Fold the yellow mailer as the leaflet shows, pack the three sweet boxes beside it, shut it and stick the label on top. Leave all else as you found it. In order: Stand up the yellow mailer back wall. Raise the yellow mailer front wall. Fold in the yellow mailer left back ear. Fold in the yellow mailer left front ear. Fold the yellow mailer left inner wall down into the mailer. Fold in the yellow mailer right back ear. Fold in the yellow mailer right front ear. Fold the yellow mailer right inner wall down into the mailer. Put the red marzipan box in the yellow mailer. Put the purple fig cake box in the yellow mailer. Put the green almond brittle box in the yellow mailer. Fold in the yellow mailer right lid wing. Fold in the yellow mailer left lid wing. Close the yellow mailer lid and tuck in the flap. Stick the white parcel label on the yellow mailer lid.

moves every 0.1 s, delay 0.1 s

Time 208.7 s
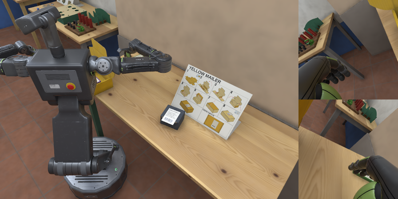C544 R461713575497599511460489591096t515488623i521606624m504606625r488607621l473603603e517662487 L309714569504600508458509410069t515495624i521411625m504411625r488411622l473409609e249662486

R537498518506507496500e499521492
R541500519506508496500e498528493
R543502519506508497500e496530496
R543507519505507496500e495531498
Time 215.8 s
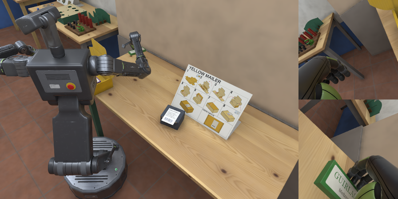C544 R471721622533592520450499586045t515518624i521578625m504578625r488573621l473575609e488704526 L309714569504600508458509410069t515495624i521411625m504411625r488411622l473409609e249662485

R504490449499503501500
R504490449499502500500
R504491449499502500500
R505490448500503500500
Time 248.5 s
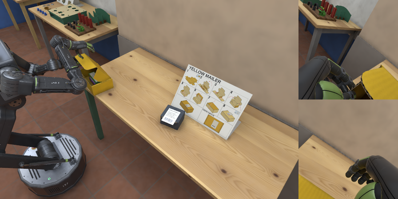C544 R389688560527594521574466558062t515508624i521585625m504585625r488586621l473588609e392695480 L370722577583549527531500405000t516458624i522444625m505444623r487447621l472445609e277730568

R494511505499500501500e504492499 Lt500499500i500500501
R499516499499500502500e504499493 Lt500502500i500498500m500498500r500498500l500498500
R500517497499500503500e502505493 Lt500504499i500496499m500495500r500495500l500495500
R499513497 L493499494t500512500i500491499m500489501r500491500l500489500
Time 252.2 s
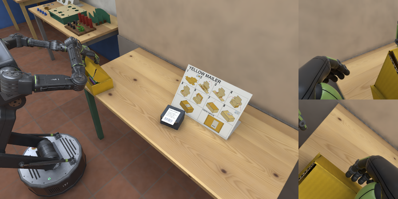C544 R390713566495600496578506562065t515505624i521585625m504585625r488586621l473588609e395688482 L371721602560578484426548452078t515500624i521407625m504407626r487406621l473405607e250687605

R500500498500500500500t501507501 L511503505509514506500
L511503503509514506500
Rt501504500i500499500r500497500l499497500 L511504503509514505500
Rt500505500i500496500m500498500r500494500l499494500 L510504504509513505500
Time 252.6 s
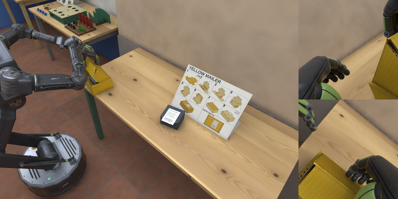C544 R390713566493600495578509561064t515507625i521586625m504586625r488586621l473588609e395687482 L376723605551584482415547477078t515500624i521407625m504407626r487406621l473405607e260669610

Rt500510500i500493500m500497500 L509504504510513506500
Rt500513500i500493500m500497500l500497500 L509504503510514506500e541465490
Rt500510500i500495500 L510504500510514506500e537478489
Rt500505500r500498500l500498500 L510505498510514506500e534487489
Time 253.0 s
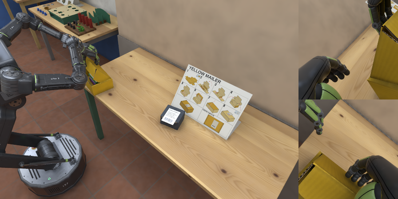C544 R390713566493600495578508561060t515509625i521584625m504584625r488581621l472582609e395688482 L381724607542590485410543502078t515500624i521407625m504407626r487406621l473405607e277651608

Rt500502500i499497500 L511504498509514506500e531491488
Rt500500499i499498500m500499500l500499500 L512503498509514505500e530496488
L513503497509515505500e529502488
Rt500501500 L513503496509514505500e528504488
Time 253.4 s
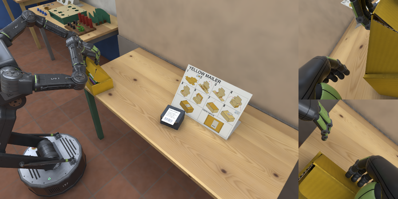C544 R390713566494600495578508561061t515508624i521584625m504584625r488580621l472581609e395688482 L386727607530595490410532530078t515500624i521407625m504407626r487406621l473405607e293647602

Ri500499500 L512504494506509504500e520509492
Rt500502500m500499500 L511505492503504501500e512512496
Rm500501500 L509507492e508513498
L509506492e507514499
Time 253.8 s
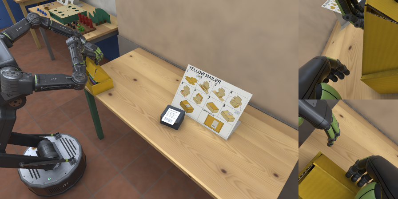C544 R390713566494600495578508562063t515506624i521584625m504584625r488579621l472581609e395688482 L391730605525597494413525543078t515500624i521407625m504407626r487406621l473405607e299649599

L510506491e505513498
Rt500503500i500499500m500499500 L510507491e506515498
L506509491e504516500
L500514490e500517502
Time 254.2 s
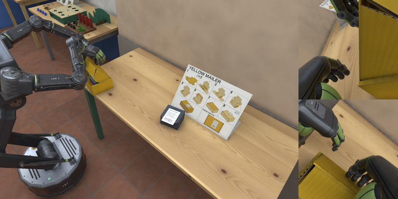C544 R390713566494600495578508562065t515505624i521585625m504585625r488580621l472581609e395688482 L395734601525597494413525543078t515500624i521407625m504407626r487406621l473405607e301656599

Rr500500501 L498516491
L497515491
L495510491
L492503492
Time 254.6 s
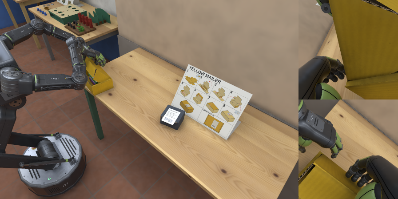C544 R390713566494600495578508561065t515505624i521585625m504585625r488580622l472581609e395688482 L394740598525597494413525543078t515500624i521407625m504407626r487406621l473405607e300660599

Rr500499499 L493499493
hold
Li501500500
Rr500500501
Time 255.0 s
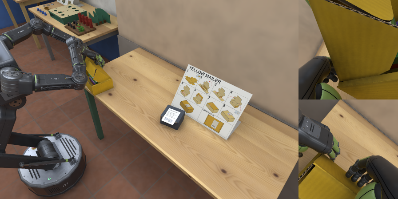C544 R390713566494600495578508561065t515505624i521585625m504585625r488580621l472581609e395688482 L392741596525597495413525543078t515500624i520406625m504407626r487406621l473405607e298659601

hold
R499504496502501498500 Li501501500
R499508493503502495500
R499511491504503494500
R499512491505503494500 Li502501501
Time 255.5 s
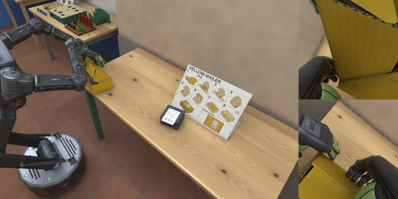C544 R390715565497600498579504561065t516505624i521585625m504585625r488580622l472581609e395689481 L392741596525597494413525543078t515500624i520406625m504407626r487406621l473405607e298659601

R497514490506502492500
R494516490506501491500
R493516490505501492500
R492514490504500494500 Li501502500
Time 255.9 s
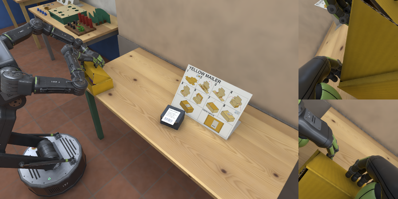C544 R388720562511599508580487558066t516504624i521585625m504586625r488581622l472581609e395695475 L392741596525597494413525543078t515500624i522406626m504407626r487406621l473405607e299659600

R492514491503500496500t498505500r500499499
R492514491502501497500t498508501m500496500r500499499 Li500502500
R493510491499501501500t500511500i500494500
R495506490496500506500r500499500
